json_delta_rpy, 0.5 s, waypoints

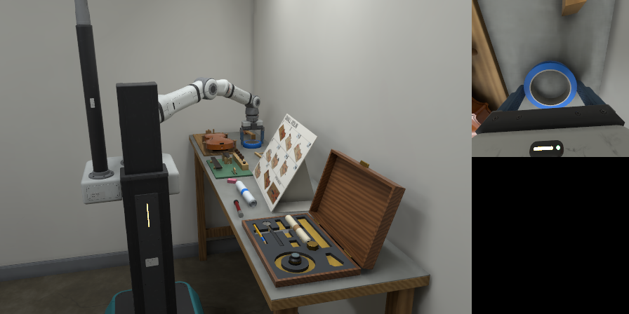R 485 -613 24, 0 1 -100, -5 -100 -1, 102. Base. Camera -1547 43 582, 92 -26 -29, -27 -96 -1

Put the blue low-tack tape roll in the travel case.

{"arm": {"position": {"x": 0.0, "y": 0.0, "z": 20.0}, "grip": 0.86}, "base": {"forward": -0.1, "left": 0.0, "turn_left": 0.0}}
